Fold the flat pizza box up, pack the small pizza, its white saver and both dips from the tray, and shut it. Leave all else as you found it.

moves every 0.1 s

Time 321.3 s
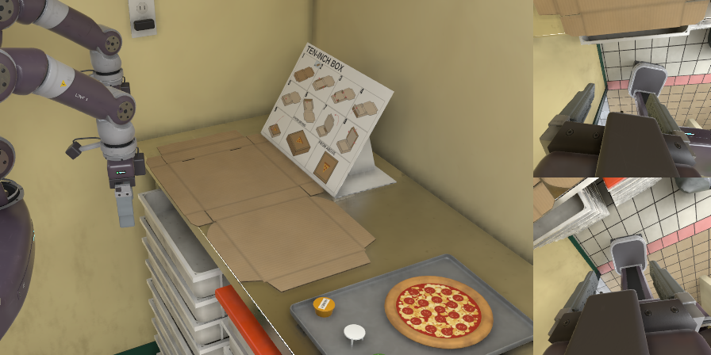C530 R425691547500600500520500402094e386598502 L405685628500600501519501402094e362594586

R499499499 L499499499
R499497499 L499497499
R499491499e500492500 L500491499e500492500
R499484499e500483500 L500483499e500483500
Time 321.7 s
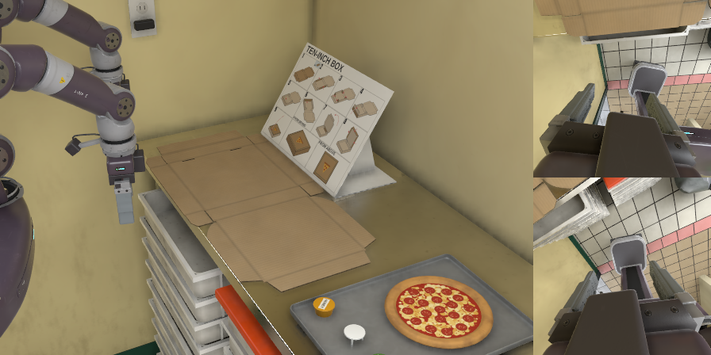C530 R425689547500600500520500402094e385597502 L405683628500600501519501402094e362593586

R499478499e500479500 L499477498e500479500
R499473498e499478498 L499473498e498478498
R500475498e499479499 L499475499e499479499
R500479499e500480500 L499478499e500480500
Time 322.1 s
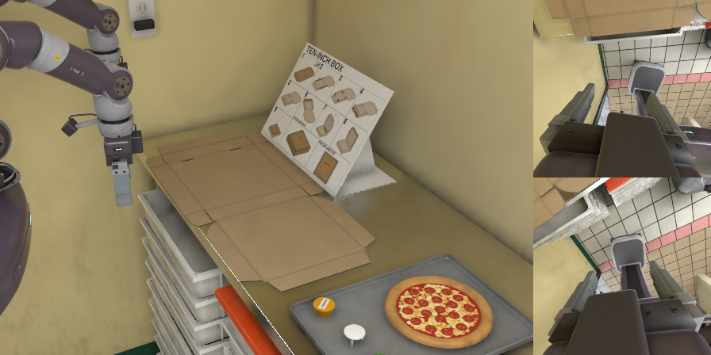C530 R425678546500600500520500402094e385587501 L405671628500600501519501402094e361583585

R500480499e500480500 L499480499e500480500
R499480499e500480500 L500480499e500480500
R499480499e500480500 L499480499e500480500
R499480499e500480501 L499480498e500480500
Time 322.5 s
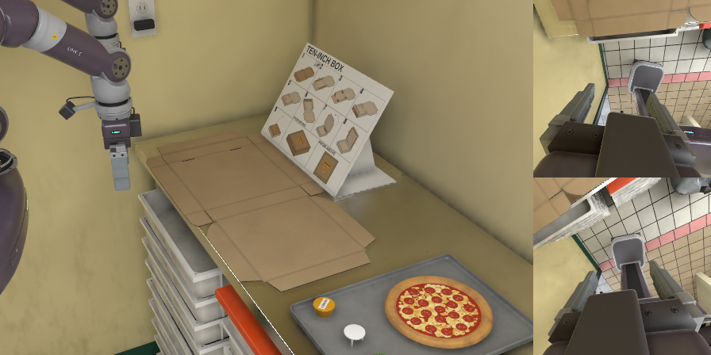C530 R425670547500600500520500402094e385579501 L405664628500600501519501402094e361575585

R499485499e502481502 L499485498e502481501
R499492499e502488502 L499492499e502487502
hold
R500499499 L500498499
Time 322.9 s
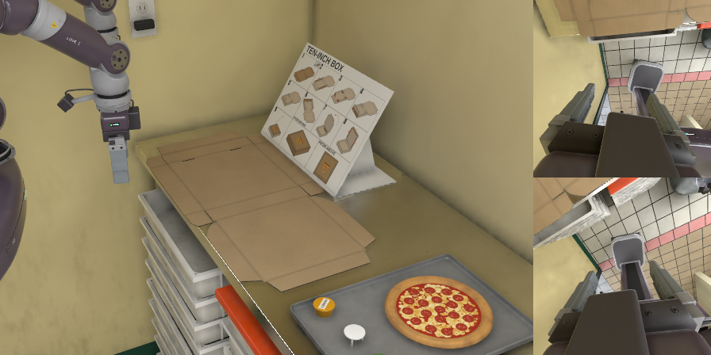C530 R425666547500600500520500402094e386573502 L405660628500600501519500402094e362569586

hold
hold
hold
B505503503
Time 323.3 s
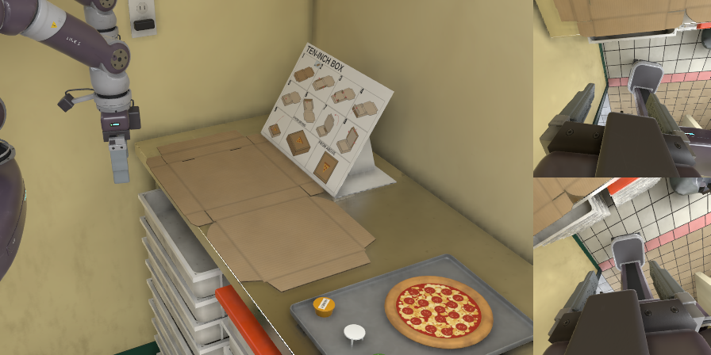C530 R425666547500600500520500402094e386573502 L405660628500600501519501402094e362569586

B515511511
B527520520
B536527526
B541530529
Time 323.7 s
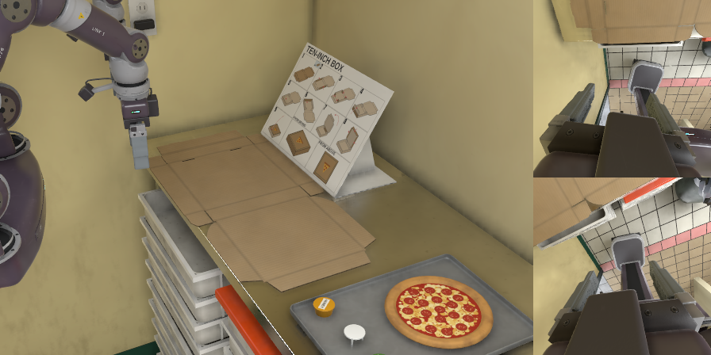C530 R434666564500600500526500403094e396573514 L409659643500600501525501403094e367569597

B539529527
B532524523
B520515515
B508506506
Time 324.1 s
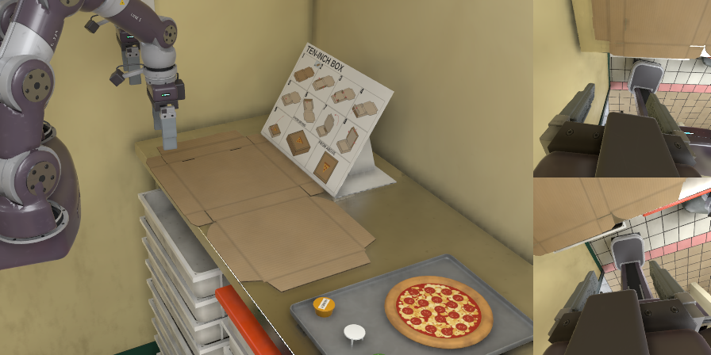C530 R442666582500600499532500405094e407573531 L412660660500600500531500405094e373569611

hold
B500500500
B502501501
B503502502
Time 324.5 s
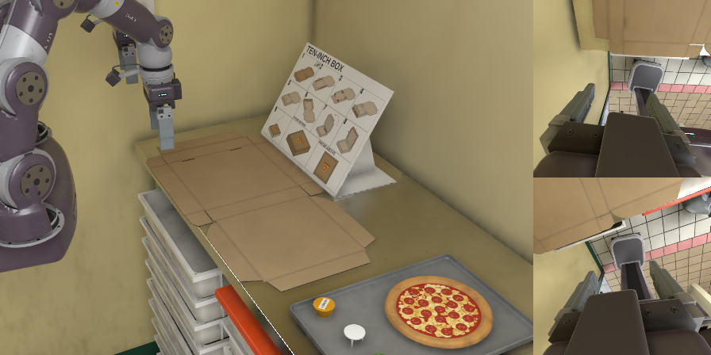C530 R441665580500600500532500405094e408573532 L411659658500600501531501405094e374569612

B504503503
B505503503
B505504504
B506504504
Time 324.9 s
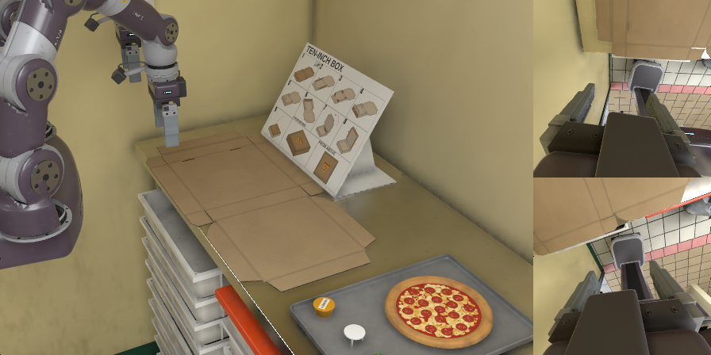C530 R443666584500600500533500406094e410573534 L412660662500600501532500405094e375569614

B507504504
B507505505
B507506506
B508506506
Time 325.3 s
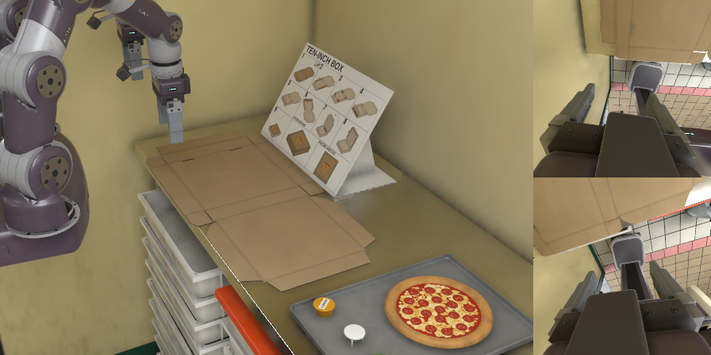C530 R445666589500600500534500406094e412573538 L412660666500600501534501406094e376569617

B508505505
B508505505
B508506506
B509507506
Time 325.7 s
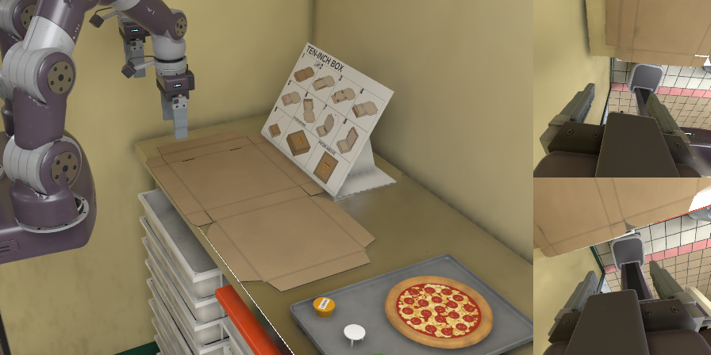C530 R447666593500600500536500407094e415573542 L413660670500600501535501406094e377569621

B509506506
B508506506
B508506506
B508506506
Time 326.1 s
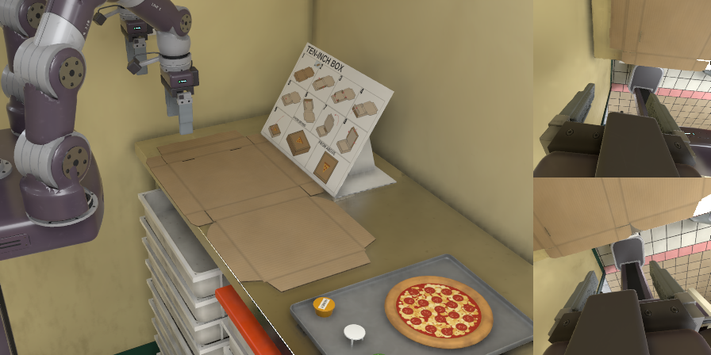C530 R449666599500600500538500407094e418573547 L413660675500600501537501407094e379569625

B508505506
B507505505
B507505505
B506505504
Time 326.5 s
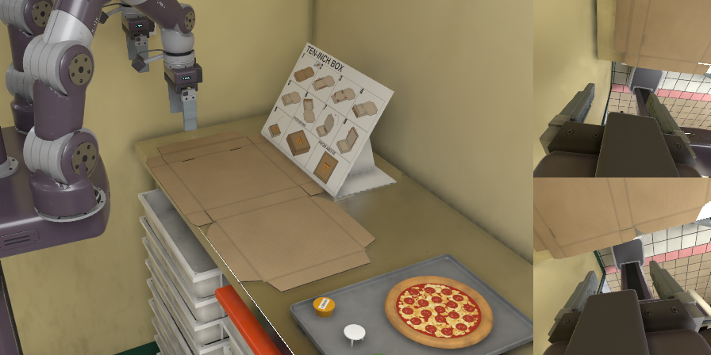C530 R450666604500600500539500408094e420573551 L414660679500600501538501408094e380569629

B506504504
B505503504
B504503503
B503503502
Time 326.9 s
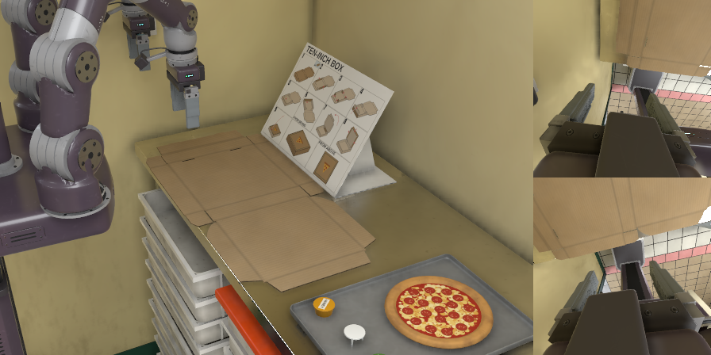C530 R451666607500600500540500408094e422573554 L414660682500600501539501408094e380569631

B503502502
hold
hold
B501501500
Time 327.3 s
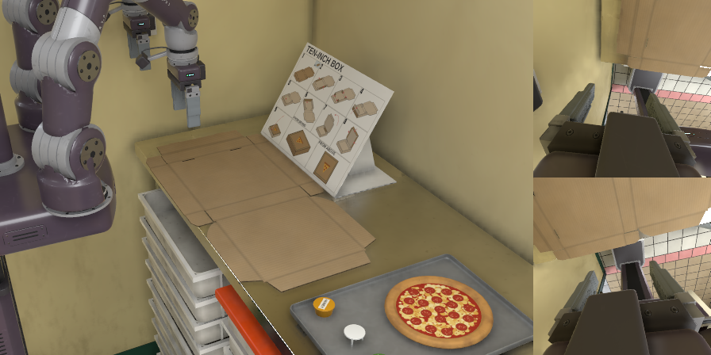C530 R451666608500600500540500409094e422573555 L414660682500600501540501408094e381569632

hold
B501501501
B502501502
B503502502
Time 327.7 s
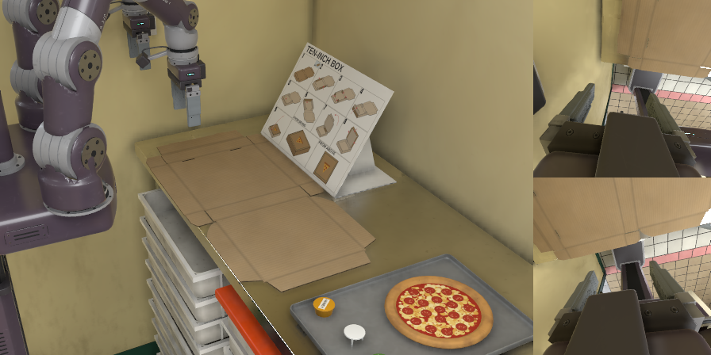C530 R451666608500600500541500409094e423573556 L414660683500600501540501408094e381569633

B503502503
B504503503
B504503503
B504503502
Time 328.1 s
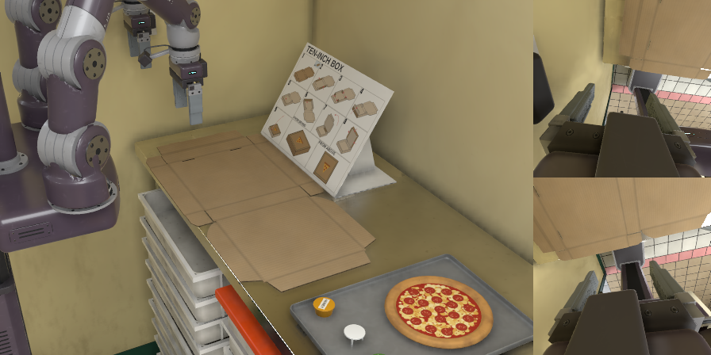C530 R452666611500600500542500409094e424573558 L414660686500600501541501409094e381569634

B504502502
B503502503
B503502502
B503502501
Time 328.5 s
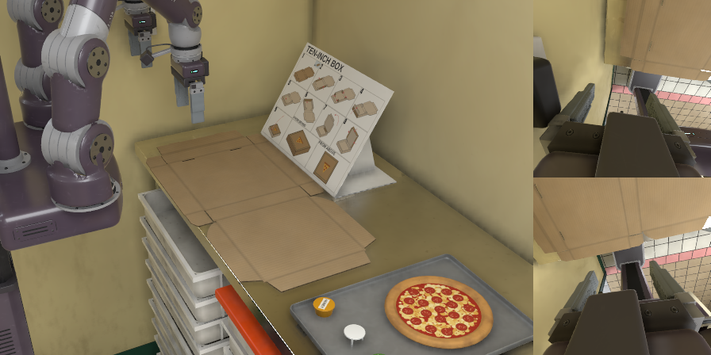C530 R453666613500600500542500409094e425573560 L414660687500600501541501409094e382569636

B502501501
hold
hold
hold
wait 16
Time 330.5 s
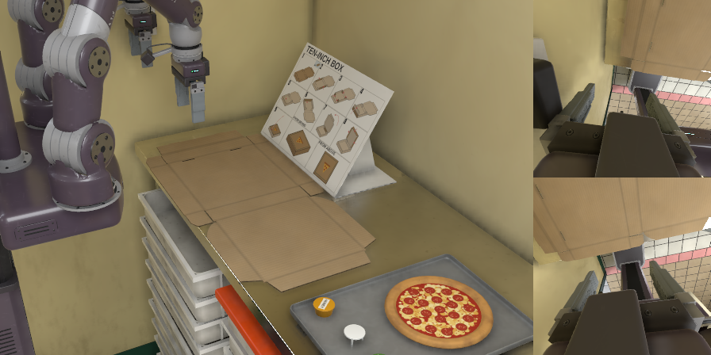C530 R453666613500600500542500409094e425573561 L414660687500600501541501409094e382569636

B501501501
B502502502
B502502502
hold
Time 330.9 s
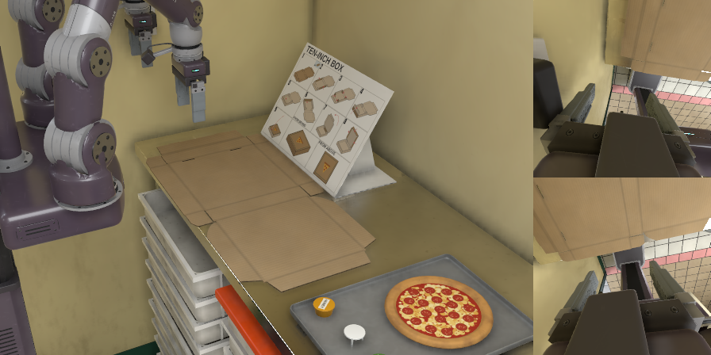C530 R453666614500600500543500410094e426573562 L414660688500600501542501409093e382569637

hold
hold
L499500500500500500500
hold
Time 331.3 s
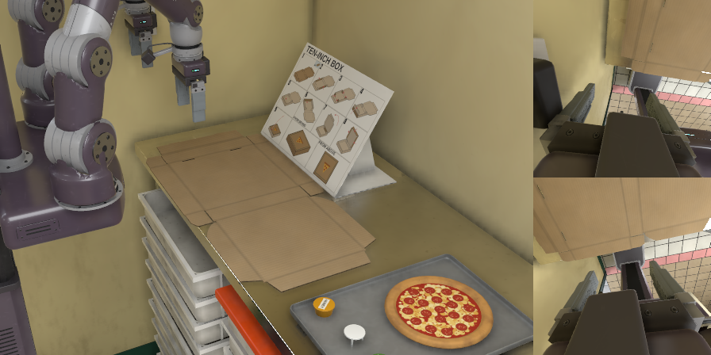C530 R453666614500600500543500410094e426573562 L414660688500600502542502409094e382569637

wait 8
L499499500500500500500
hold
hold
hold
hold
R508512501502490500500 L525511492502500499500
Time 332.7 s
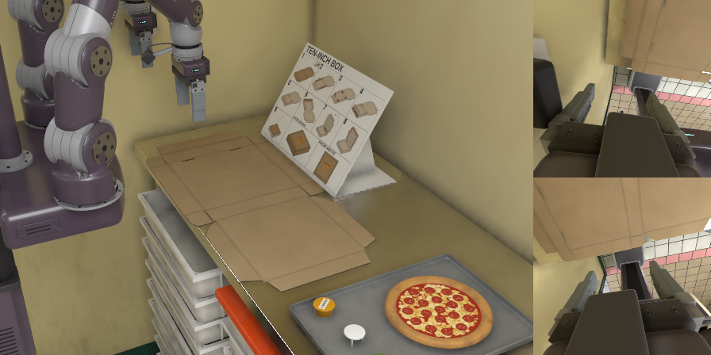C530 R453666615500600500543500410094e426573562 L414660688500600502542502409094e382569637

R515524503504479500500 L550524484503500497500
R518526503505473500500 L560529481504500496500
R518523503506470499500 L561528481504500495500
R516522502506469498500 L560527480504500493500
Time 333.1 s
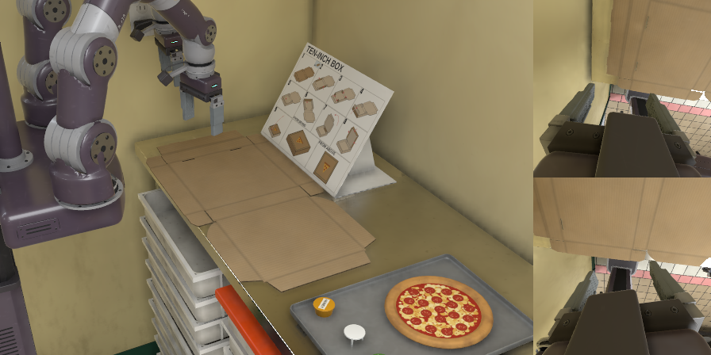C530 R460677617498600507573506432094e431577566 L438671681504600507543505410094e394573640

R514522502506469498500 L559527479504500492500
R513521503505469498500 L559526479503501492500
R514522503505469497500 L560527480502501491500
R515522502505470497500 L560527481502501491500
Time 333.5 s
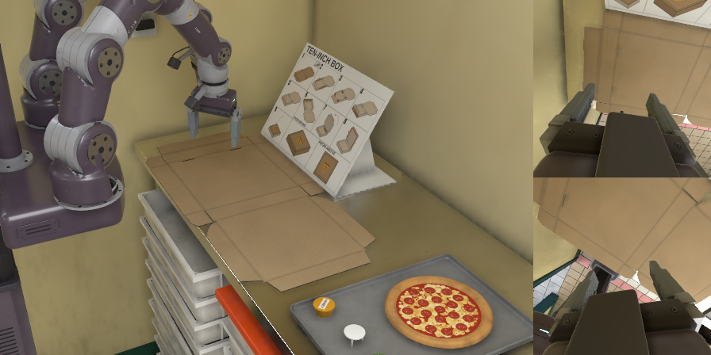C530 R467687618496599513596507474094e438583570 L465684673514598512543505410094e411582641

R515521502505470497500 L560527480502501491500
R514522502505469497500 L560527479501500491500
R514522502505470496500 L560527479501501491500
R515524502504473497500 L560527480501501492500
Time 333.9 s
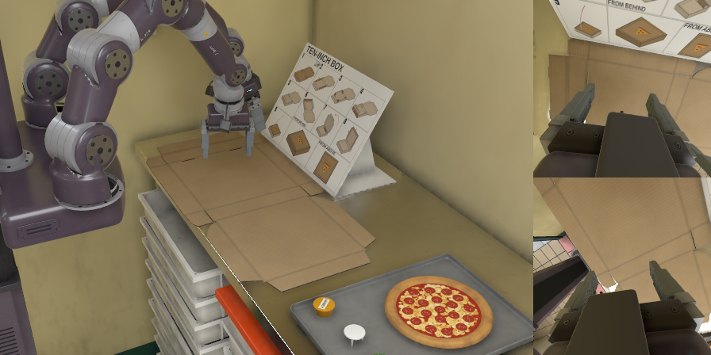C530 R474697620493598518598503521094e446590573 L492696665525596514542502409094e428596639

R515524502503477497500 L555525481500501493500
R510516501502487498500 L533515488500501495500
R502505500501496499500 L511504495
hold
